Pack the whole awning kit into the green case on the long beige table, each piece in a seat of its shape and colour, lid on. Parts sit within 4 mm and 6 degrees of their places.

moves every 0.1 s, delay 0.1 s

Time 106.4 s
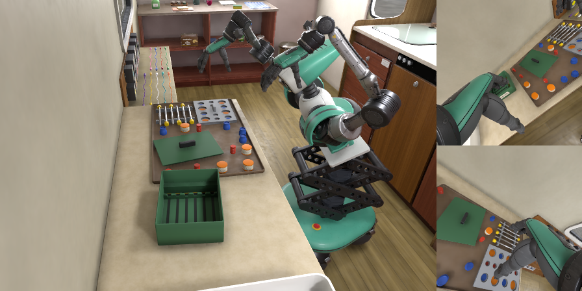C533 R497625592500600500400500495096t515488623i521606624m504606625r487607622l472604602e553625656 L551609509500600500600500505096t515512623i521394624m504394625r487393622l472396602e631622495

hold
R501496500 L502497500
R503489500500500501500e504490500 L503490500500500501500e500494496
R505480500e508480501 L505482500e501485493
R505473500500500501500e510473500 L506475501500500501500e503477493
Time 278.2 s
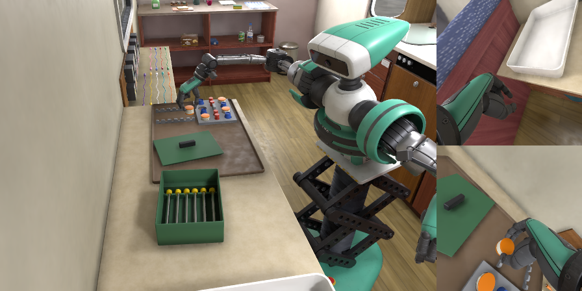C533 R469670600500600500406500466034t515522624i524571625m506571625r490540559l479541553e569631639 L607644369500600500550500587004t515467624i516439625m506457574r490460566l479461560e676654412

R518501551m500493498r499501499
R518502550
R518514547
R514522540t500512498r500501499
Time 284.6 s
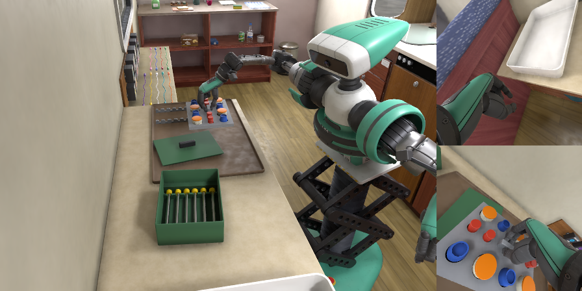C533 R489661575498600501401498486008t516535624i524558625m507558626r490543556l478542551e574632640 L607644369500600500550500587004t515467624i516439625m506457574r490460566l479461560e676654413

R494492445500501501500
R494494445500501501500
R494496445e454481467
R494497445500501501500e458480464
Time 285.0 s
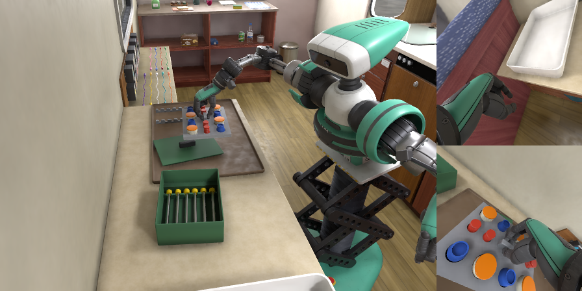C533 R486659551497600502401497488008t516535624i524558625m507558626r490543556l478542551e554625631 L607644369500600500550500587004t515467624i516439625m506457574r490460566l479461560e676654413

R494497445500501501500
R494498445500501501500
R494497444500501501500
R494497444
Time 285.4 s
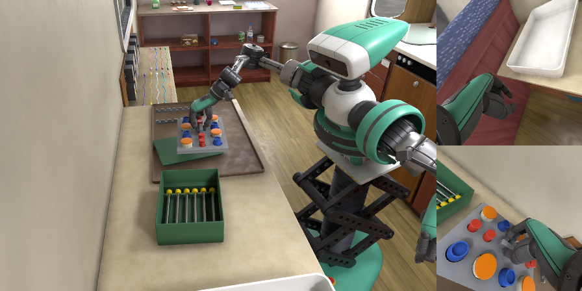C533 R483659527496600503401496489008t516535624i524558625m507558626r490543556l478542551e536618613 L607644369500600500550500587004t515467624i516439625m506457574r490460566l479461560e676654412

R494497444500501501500e476490447
R494497445e481490446
R494498445501501502500e486492447
R494498445e490495445
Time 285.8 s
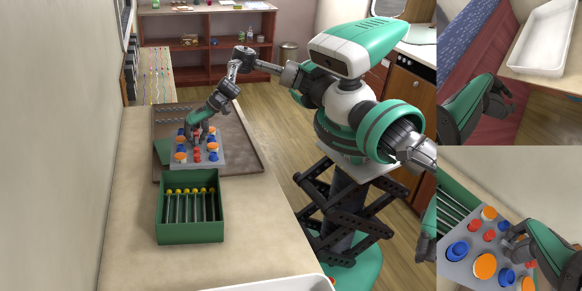C533 R480658502495600503401496491008t516535624i524558625m507558626r490543556l478542551e526614590 L607644369500600500550500587004t515467624i516439625m506457574r490460566l479461560e676654413

R494497445e494498444
R494497445500501501500e499500444
R494497446500501502500e503502443
R494496448e508501445
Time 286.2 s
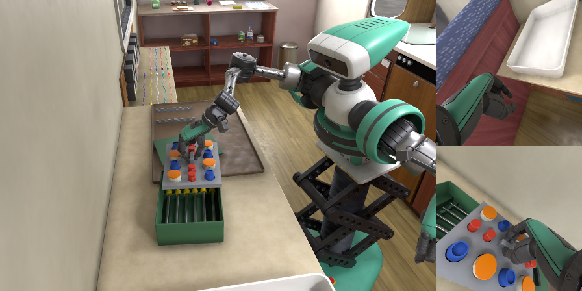C533 R478658478494600505400495492008t516535624i524558625m507558626r490543556l478542551e523613565 L607644369500600500550500587004t515467624i516439625m506457574r490460566l479461560e676654413

R495498460t502523491m498487493e509502456
R496496474e508501471
R497497488499501501500
hold
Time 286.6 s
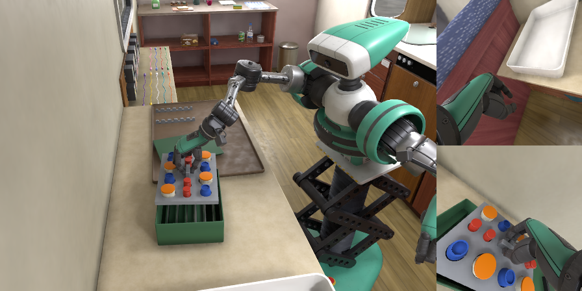C533 R476658462493600505400494493008t516535624i524558625m507557625r490543556l478542551e526614546 L607644368500600500550500587004t515467624i516439625m506457574r490460566l479461560e676654413

hold
hold
R501497501
hold
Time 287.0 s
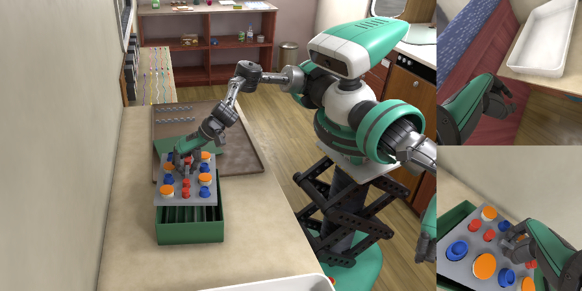C533 R476658462493600504400493493008t516534624i524558625m507557625r490543556l478542551e527614545 L607644369500600500550500587004t515467624i516439625m506457574r490460566l479461560e676654413

R501497497501499502500
R500496489502497504500
R501498482502497504500
R503503480
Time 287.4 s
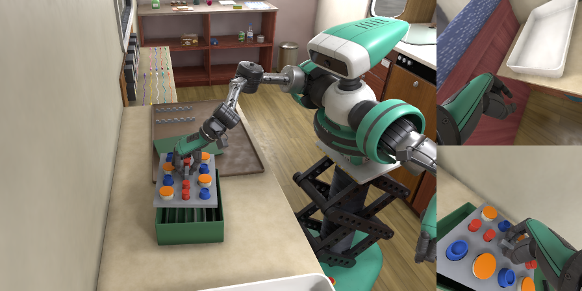C533 R475658459489599506401490491008t516534624i524558625m507557625r490543556l478542551e528614543 L607644369500600500550500587004t515467624i516439625m506457574r490460566l479461560e676654413

R504508483
R503509490500500500500e503512489
R504507495e500513494
R507505495
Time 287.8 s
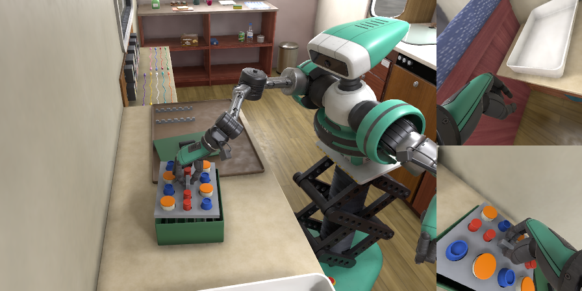C533 R477662453489599507401490490008t516534624i524558625m507557625r490543556l478542551e530617535 L607644368500600500550500587004t515467624i516439625m506457574r490460566l479461560e676654413

R507503496
R504504498499500499500e499508500
R500506501498500497500
R497508503497500495500
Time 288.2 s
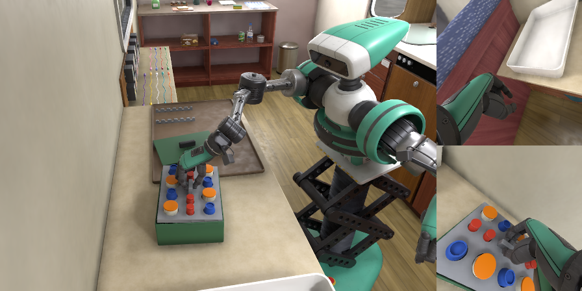C533 R479665451490599506401491490008t516535624i524558625m507557625r490543556l478542551e530621534 L607644368500600500550500587004t515467624i516439625m506457574r490460566l479461560e676654413

R497507503497500496500
R499505502498500497500
R500503501
hold
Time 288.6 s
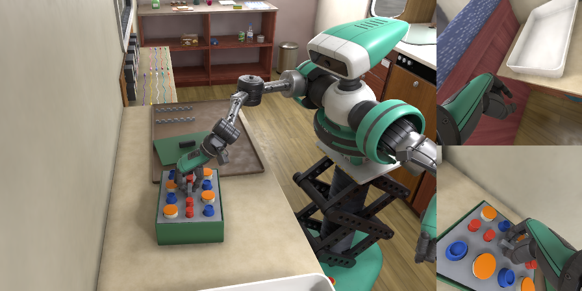C533 R478668452496600502401496490008t516534624i524558625m507557625r490543556l478542551e529624536 L607644369500600500550500587004t515467624i516439625m506457574r490460566l479461560e676654413

hold
hold
hold
hold
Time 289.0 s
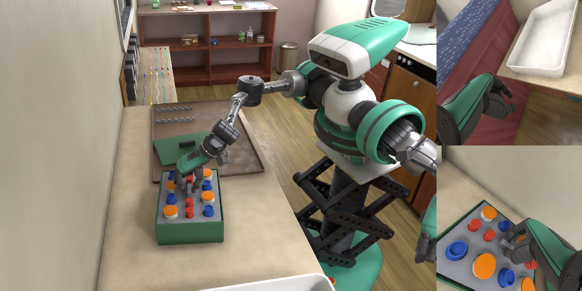C533 R477669452496600503401496490008t516534624i524558625m507557625r490543556l478542551e529624536 L607644369500600500550500587004t515467624i516439625m506457574r490460566l479461560e676654412

R502497500
hold
hold
hold
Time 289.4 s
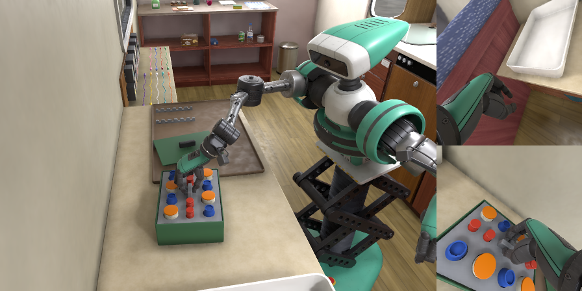C533 R478669452495600503401496490008t516534624i524558625m507557625r490543556l478542551e529624536 L607644369500600500550500587004t515467624i516439625m506457574r490460566l479461560e676654412

R500504501499500499500
R500510501
R500514500
R500514500
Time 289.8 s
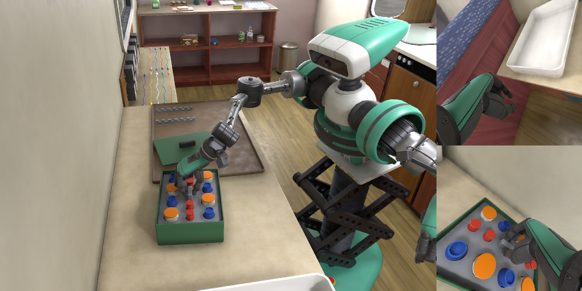C533 R478672452497600502401497490008t516534624i524558625m507557625r490543556l478542551e529626536 L607644369500600500550500587004t515467624i516439625m506457574r490460566l479461560e676654412

R501511500
R501508500
R501504500
R501503501t501517494i498492497m499490495
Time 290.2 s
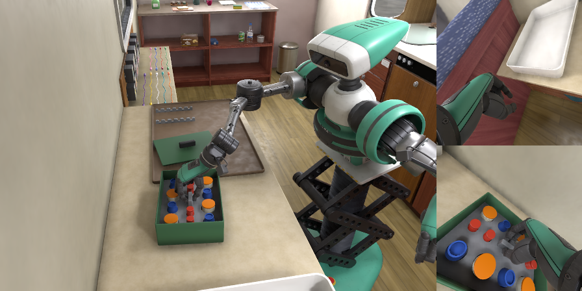C533 R478678452496600502401497490008t516534624i524558625m507557625r490543556l478542551e529629536 L607644369500600500550500587004t515467624i516439625m506457574r490460566l479461560e676654413

Rt500506498i499497499m500497498
Rt500499500i500501500m500501500
R500501500t500499500i500501500m500501500
Rt500499500i500502500m500502500
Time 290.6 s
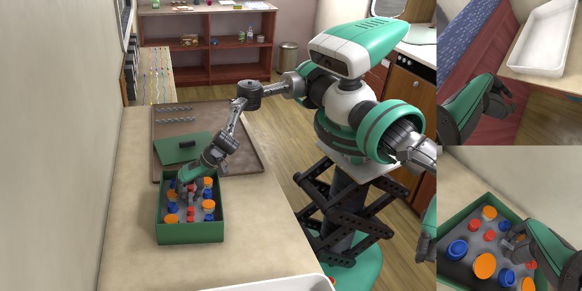C533 R478678452496600502401496490012t516532624i524559625m507559625r490543556l478542551e529629536 L607644369500600500550500587004t515467624i516439625m506457574r490460566l479461560e676654413

R500501500t500498500i500502500m500502500
Rt500495500i500506500m500507500r500499501l500499501
Rt500492500i500508500m500508500r500499502l500500503
Rt499495500i500506500r500498506l500499504
Rm499503500r500499504l501497504
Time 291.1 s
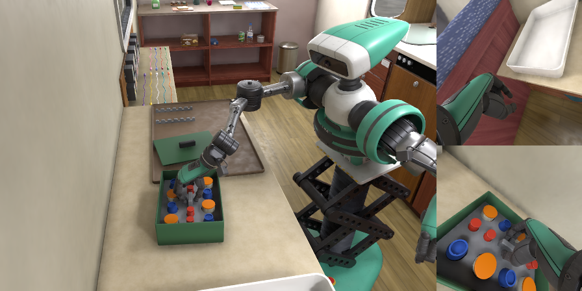C533 R478678452496600502401497490023t516528624i524565625m507565625r490542557l478541552e529629536 L607644369500600500550500587004t515467624i516439625m506457574r490460566l479461560e676654413

Rr500499506l501498504
Rr500499505l501499503
Rr500499503
Rr500500502l500500502
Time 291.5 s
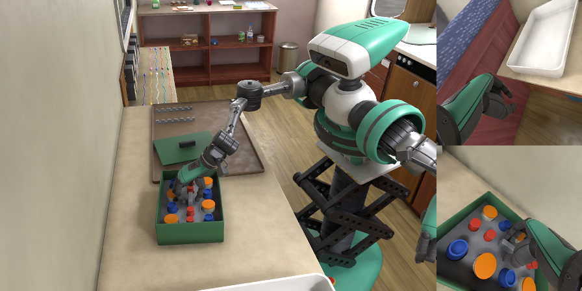C533 R478678452496600502401497490028t515525624i524568625m506568625r490540564l479539558e529629536 L607644369500600500550500587004t515467624i516439625m506457574r490460566l479461560e676654413

hold
hold
R500488501
R500476505500502500500
R499468517500507500500e496482512
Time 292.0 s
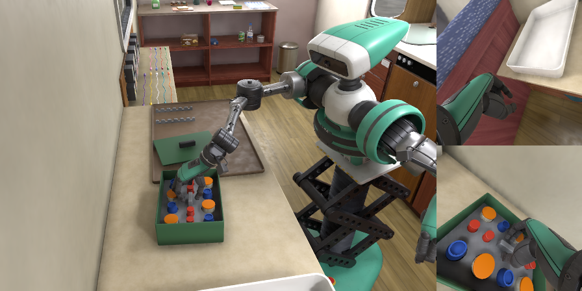C533 R478675452496600502401496491028t515525624i524568625m506568625r490540566l478539559e529629536 L607644369500600500550500587004t515467624i516439625m506457574r490460566l479461560e676654413

R497468530500512500500e493481520
R496478541500516499500e491487526
R496491547500518499500
R495498548500519499500
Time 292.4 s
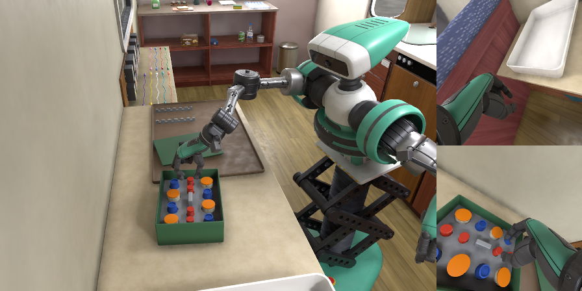C533 R477664466497600502401497510028t515525624i524568625m506568625r490540566l478539559e526622544 L607644369500600500550500587004t515467624i516439625m506457574r490460566l479461560e676654413

R495501548500520499500
R496503548500520499500
R496504549500519499500e495501529
R496506549500519499500e497500529
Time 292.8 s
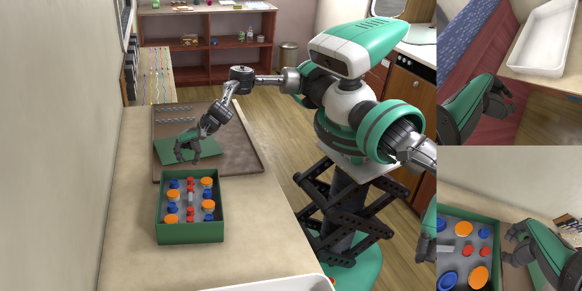C533 R475665487498600501408498538028t515525624i524568625m506568625r490540566l478539559e522623558 L607644369500600500550500587004t515467624i516439625m506457574r490460566l479461560e676654413

R496507549500520499500
R496509548500520499500
R495511548501519499500e501496527
R495512548501519499500e503486527
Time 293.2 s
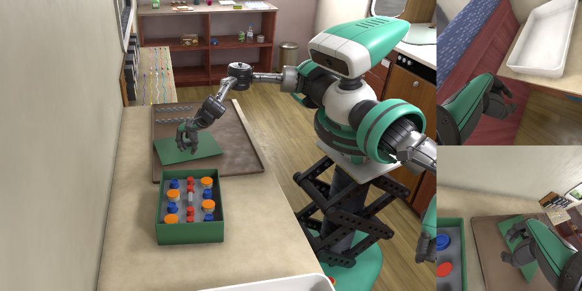C533 R473668508499600501422499563028t515525624i524568625m506568625r490540566l478539559e521624571 L607644369500600500550500587004t515467624i516439625m506457574r490460566l479461560e677653413

R496512548500520499500e504487526
R496513548500520499500e505493526
R496513548500519500500e505501526
R496513547500519500500e505505524
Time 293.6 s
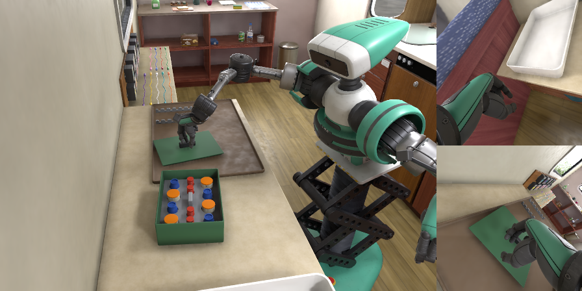C533 R471674529500600501444499583028t515525624i524568625m506568625r490540566l478539559e522620582 L607644369500600500550500587004t515467624i516439625m506457574r490460566l479461560e676654413

R496513544500518499500
R497510535500514499500
R498507524500509500500
R499502511500505501500
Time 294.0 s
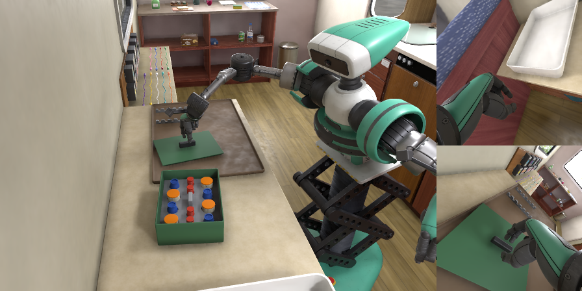C533 R469679546500600500465500594028t515525624i524568625m506568625r490540566l478539559e525622592 L607644369500600500550500587004t515467624i516439625m506457574r490460566l479461560e677653413

R500500503
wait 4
R500500500
hold
hold
R498502498500499500500
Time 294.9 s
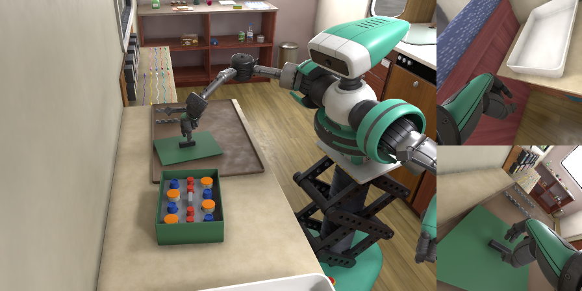C533 R469679547500600500468500595028t515525624i524568625m506568625r490540566l478539559e525623593 L607644369500600500550500587004t515467624i516439625m506457574r490460566l479461560e677653413

R497505498500498500500
R498509499
R499512500t500503500i500497500m500497500
R499512500t500505500i500495500m500495500
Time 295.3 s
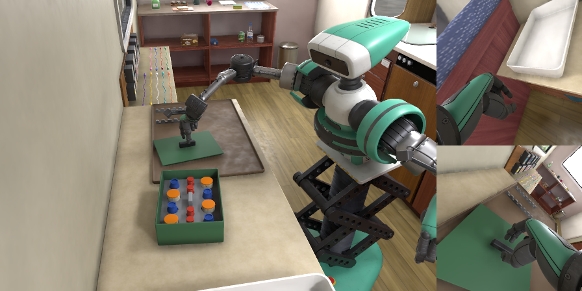C533 R468681547500600500466500594028t515525624i524568625m506568625r490540566l478539559e525624593 L607644369500600500550500587004t515467624i516439625m506457574r490460566l479461560e677653413

R500510500t500505500i500495500m500495500
R501507500t500505500i500494500m500495500
R500504500t500504500i500494500m500495500
Rt500504500i500494500m500495500
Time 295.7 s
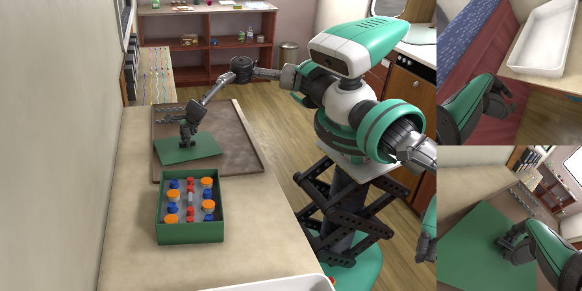C533 R468686547500600500466500594016t515531624i524562626m506562625r490540566l478539559e524626592 L607644369500600500550500587004t515467624i516439625m506457574r490460566l479461560e677653413

Rt500499500i500499500m500495500
Rt501508497i499496498m500497498r500500499
Rt502517495i498493497m500495497r500500497l501500497
Rt502523491i498490496m500492495
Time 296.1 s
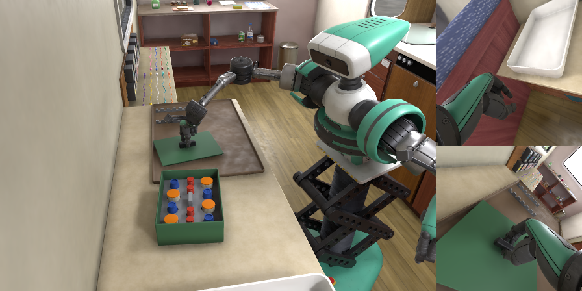C533 R468686547500600500466500594012t515532624i524559625m506559625r490540565l478539559e524626592 L607644369500600500550500587004t515467624i516439625m506457574r490460566l479461560e677653413

R501500500t502522492r500500497
R501498500i498489496m499491496r500500497l501501498
R500489500t502520493l501501498
R500478498500499500500r500500497l500500498e501489501
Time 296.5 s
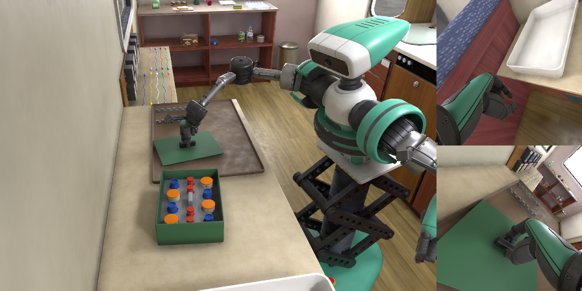C533 R468686547500600500466500594010t515533624i524559625m507559625r490540562l479539556e524626592 L607644369500600500550500587004t515467624i516439625m506457574r490460566l479461560e677653413

R501469491500496500500l500500498e500484497
R501465482501492499500r500501497l500500498e500479491
R502465470501487500500e499476484
R502467461501483500500r500501498l500501498e499478480
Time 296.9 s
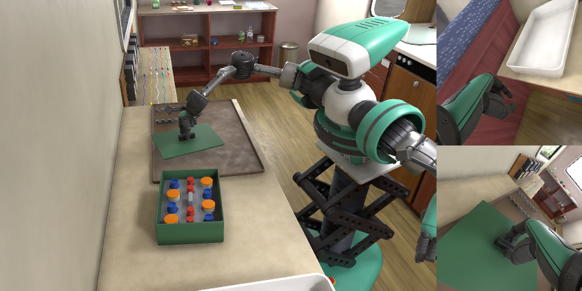C533 R468673541500600501458500591010t515533624i523559625m506559625r490541558l479540553e524620590 L607644369500600500550500587004t515467624i516439625m506457574r490460566l479461560e676654413

R503470457501481500500
R503471457501481500500
R503475458500481500500r499501499l500501499
R503481458500480500500
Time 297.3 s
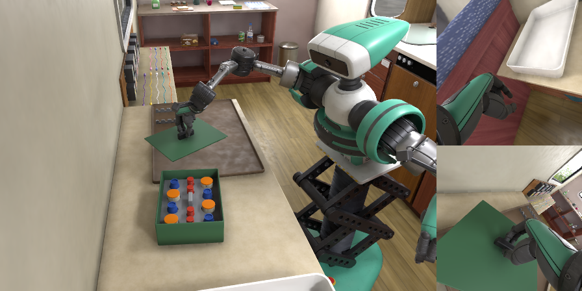C533 R470660523500600502434498575010t515533624i523559625m506559625r490541557l478541551e524612581 L607644369500600500550500587004t515467624i516439625m506457574r490460566l479461560e676654413

R503489457501480501500e500493477
R503496457501481501500e500495476
R503500457500481500500e500499477
R503502458500481500500e500502478
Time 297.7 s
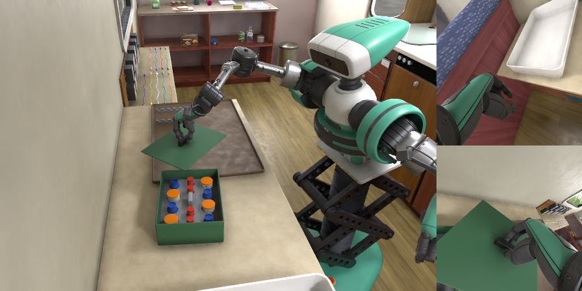C533 R471657504499600504415497553010t515533624i523559625m506559625r490542556l478542551e524609570 L607644369500600500550500587004t515467624i516439625m506457574r490460566l479461560e677653413

R503501458500481501500e501501478
R503501458500481501500
R503501458500481501500
R503501458500481501500
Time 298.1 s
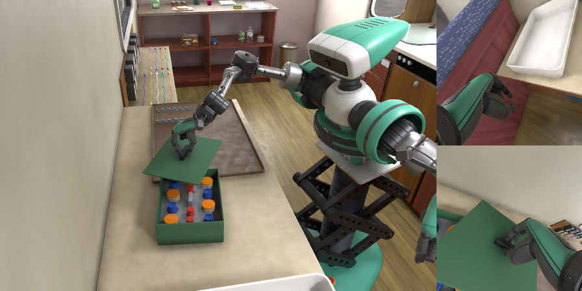C533 R472658485498600504404497526010t515533624i523559625m506559625r490542556l478542551e524610560 L607644369500600500550500587004t515467624i516439625m506457574r490460566l479461560e676654413

R503501458500481501500
R503501460500482501500
R503501469499486501500
R502500480499491501500
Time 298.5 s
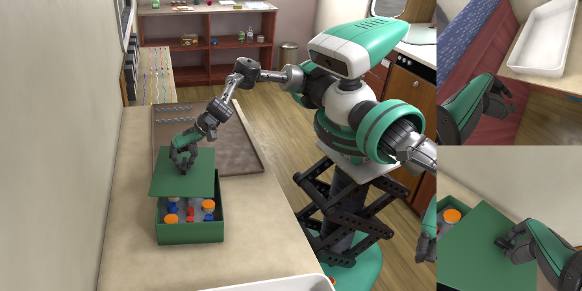C533 R473659468496600504400496499010t515533624i523559625m506559625r490542556l478542551e526613549 L607644369500600500550500587004t515467624i516439625m506457574r490460566l479461560e676654413

R500499491
hold
R500499500
hold
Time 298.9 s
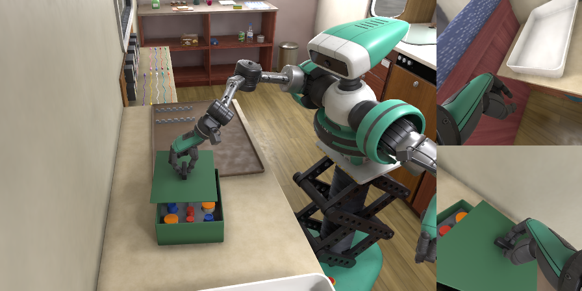C533 R473659464495600503400495494010t515533624i523559625m506559625r490542556l478542551e526614546 L607644369500600500550500587004t515467624i516439625m506457574r490460566l479461560e676654413

R501500499
R504501491500499501500
R507502482500500502500
R509506475
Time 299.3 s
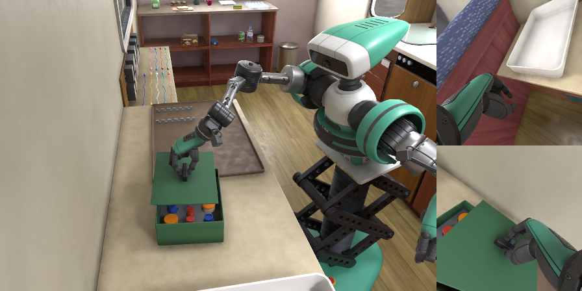C533 R474659461494600503400494493010t515533624i523559625m506559625r490542556l478542551e527614545 L607644369500600500550500587004t515467624i516439625m506457574r490460566l479461560e676654413

R509510474
R507510482
R504508491e503510491
R502505497e500510498
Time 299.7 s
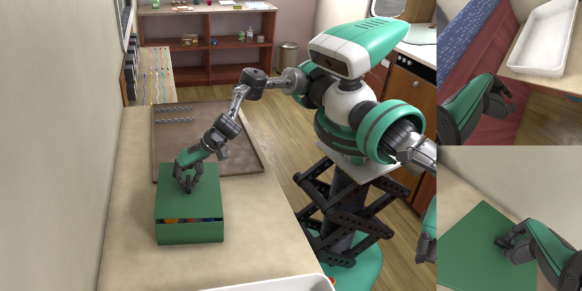C533 R477663452494600504400494494010t515533624i523559625m506559625r490542556l478542551e531617535 L607644368500600500550500587004t515467624i516439625m506457574r490460566l479461560e676654413

R501504499e499509499
R502503499e499507500
R503502498499500499500e500505500
R501503499498499498500
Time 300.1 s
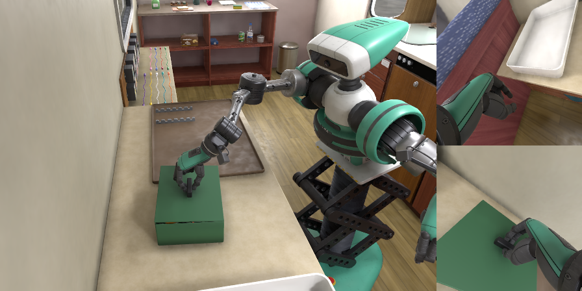C533 R478666451494600503400494494010t515533624i523559625m506559625r490542556l478542551e530621534 L607644369500600500550500587004t515467624i516439625m506457574r490460566l479461560e676654413

R499504501498500497500
R499506502498500497500
R499504501499500498500
R499501501
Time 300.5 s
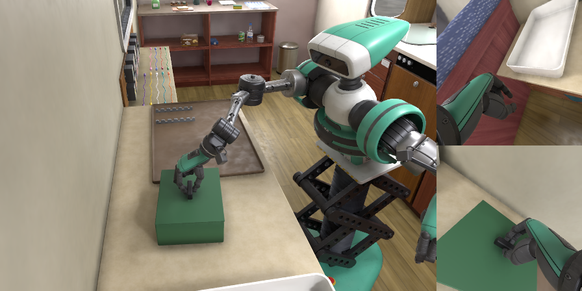C533 R478668451497600500400497494010t515533624i523559625m506559625r490542556l478542551e530623535 L607644369500600500550500587004t515467624i516439625m506457574r490460566l479461560e677654413

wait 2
R500503500
R500504500
R500505500t501520493i499490497r500501499
R500506500
hold
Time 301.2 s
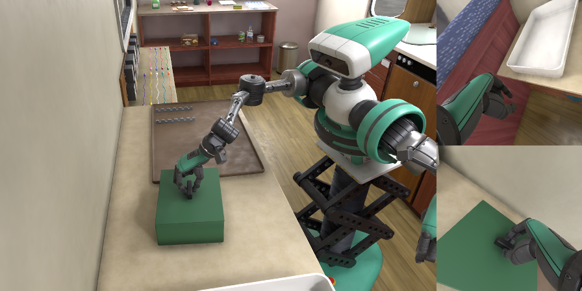C533 R478668451498600500400498494010t515534624i524559625m506559625r490543556l478542551e530623535 L608644369500600500550500587004t515467624i516439625m506457574r490460566l479461560e677653413

hold
R500504500t501510497i499495498m500495498
R500502500t499500500i499500500m500499500
R500501500t500499500i500501500m500501500
R500500500t500499500i500502500m500502500
R500498501t500499500i500502500m500502500
R500495501t500498500i500503500m500503500
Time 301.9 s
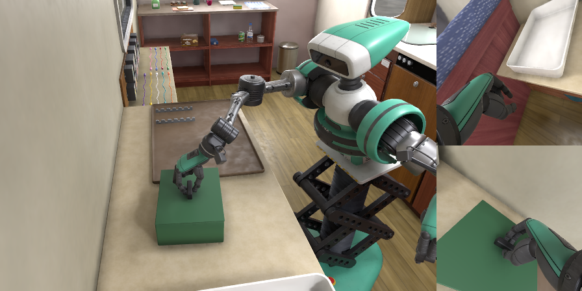C533 R478668451498600500400498494014t514531624i524560626m506560625r490543556l478542551e530623535 L607644369500600500550500587004t515467624i516439625m506457574r490460566l479461560e677654413

R500487500t500492500i500509500m500508500r500499504l500499503
R501477502t500490500i500511500m500510500r500499503
R506466509t501493500i500508500r500498506l501498506
R510460518m500504500r500499504
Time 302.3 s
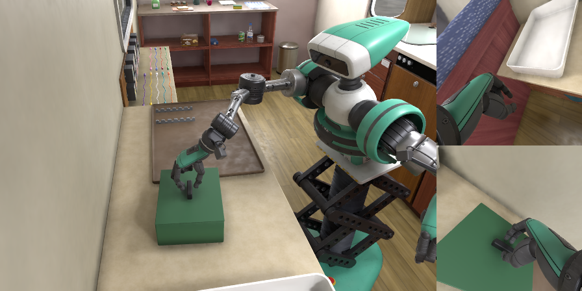C533 R478662452498600500400498494029t514524624i524569626m506568625r490542558l478541553e530621535 L607644369500600500550500587004t515467624i516439625m506457574r490460566l479461560e677654413

R517464529l500500503e489481533
R522473537r500500502l500500502e488484542
R523479541r500500502e490487545
R523480540r500500502e493491541
